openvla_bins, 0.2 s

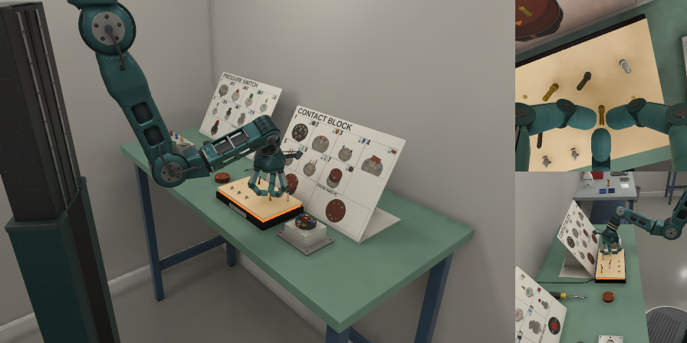R 37 71 1217, 1 90 43, -21 42 -88, 12, tips 0 -14 137, 12 7 137, -12 7 136. Base. Camera 650, -1 -90 -43

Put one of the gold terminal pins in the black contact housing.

127 130 129 128 128 128 21 128 128 128 128 128 128 128 128 128 128 128 128
